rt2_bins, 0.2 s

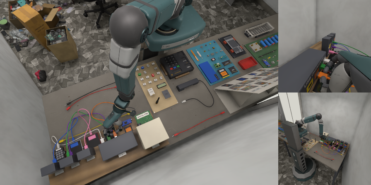R 409 -420 915, 61 -8 -79, -1 -100 9, 4, tips 17 33 107, 19 59 109, 6 45 63. Base. Camera 520 -355 1690, -33 18 -93, 40 92 3

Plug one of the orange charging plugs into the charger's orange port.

0 129 128 128 130 129 128 255 128 128 128 128 128 128 128 128 128 128 128 128
